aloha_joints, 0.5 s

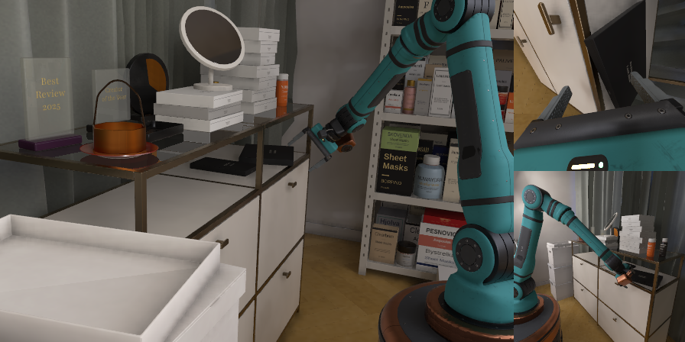R joints 46 15 118 -106 -33 161, 666 -453 24, 73 0 -68, 68 6 73, 108. Camera 204 1258 416, 33 -91 -25, -93 -36 4
[0.799, 0.256, 2.056, -1.850, -0.579, 2.807, 0.98]

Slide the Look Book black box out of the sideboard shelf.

[0.794, 0.259, 2.047, -1.899, -0.570, 2.903, 0.98]
